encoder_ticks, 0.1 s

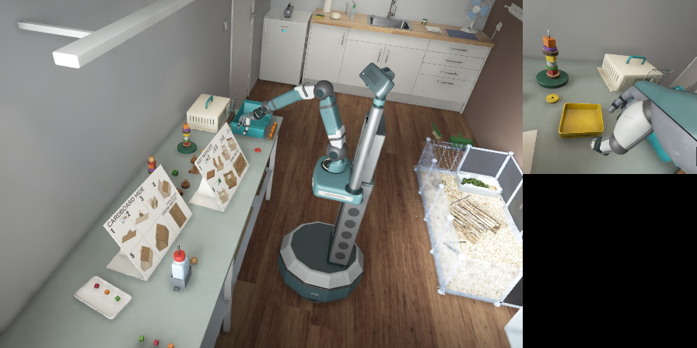R joints 16 17 111 9 36, 630 -129 934, 27 29 -92, 72 -69 0, 36, tips 15 12 124, 15 81 125, 7 44 74. Torso joints 514. Base. Camera 143 1747 2074, 14 -79 -60, -97 -23 8
2229,2246,3310,2149,2453,36,15,12,124,15,81,125,7,44,74,514,0,0,2048

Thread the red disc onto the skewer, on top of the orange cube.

2261,2204,3419,2087,2452,36,16,12,124,15,82,125,7,44,73,514,0,0,2048
